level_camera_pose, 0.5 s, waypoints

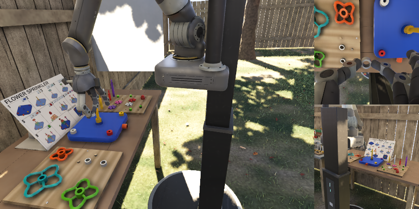R -311 372 742, -1 100 -1, 22 1 98, 20, tips 0 -24 175, 30 98 175, 0 20 178, -30 98 175. Base. Camera 559, -2 43 90, 100 5 0
R422593435499600499522501598020t500500500i500500500m500500500r500500500 B500500500

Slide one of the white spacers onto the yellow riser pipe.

R414586470500600500525500597006t500512496i500496501m500482493r500497501
